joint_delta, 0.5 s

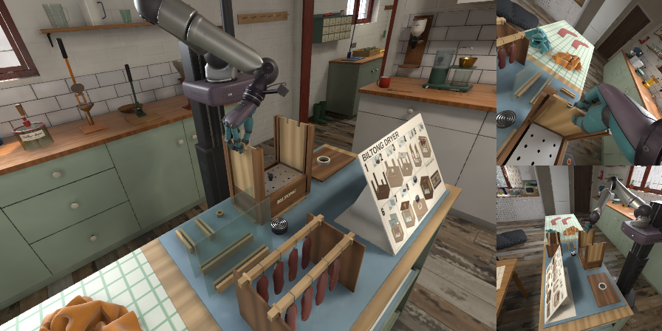R joints 63 63 65 118 78 -89 -35, 424 -204 273, 1 -8 -100, -4 -100 8, 1, tips 14 37 124, 24 52 126, 5 53 125, -10 43 56, -22 42 51. Torso joints 947. Base. Camera 956 -596 597, -68 53 -51, 65 76 -8

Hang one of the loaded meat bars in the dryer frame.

R500502498500498501501516t501494500i500510500m502510500r500498508l501498507 B500500500
